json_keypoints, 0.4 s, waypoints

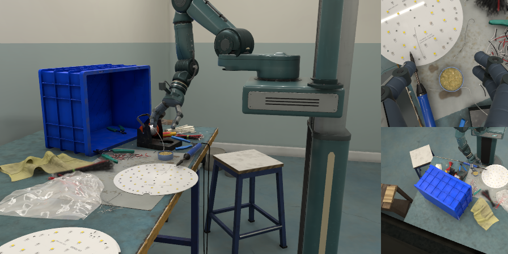R 424 41 130, 21 59 -78, 93 -36 -2, 68, tips 0 -42 123, 10 41 123, -10 41 123. Camera 84 1137 397, 21 -95 -24, -98 -22 0
{"arm": {"points": [398.1, -29.9, 223.5, 382.6, 56.8, 130.9, 464.4, 24.9, 129.0], "thumb": [0.0, -41.6, 122.6], "index": [9.7, 40.6, 123.3], "middle": [-9.7, 40.6, 123.3]}}

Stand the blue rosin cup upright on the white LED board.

{"arm": {"points": [383.6, -36.9, 166.9, 377.3, 44.7, 68.4, 455.9, 1.7, 68.5], "thumb": [0.0, -42.6, 122.6], "index": [9.7, 41.8, 123.2], "middle": [-9.7, 41.8, 123.2]}}
